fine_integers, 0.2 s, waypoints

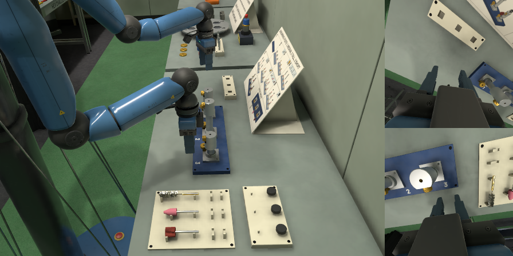R 410 -117 95, 1 0 -100, -26 -97 0, 29. L 601 356 141, 0 0 -100, 13 -99 0, 52. Base. Camera 257 -886 707, 17 80 -57, 97 -24 -5
40988,-11732,9451,-31132,4087,-91,2876,60075,35621,14145,31302,2037,12,5244,0,0,0

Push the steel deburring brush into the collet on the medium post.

38521,-15701,8622,-31115,4223,-88,2876,60070,35571,14190,31309,2037,15,5244,8,1,0
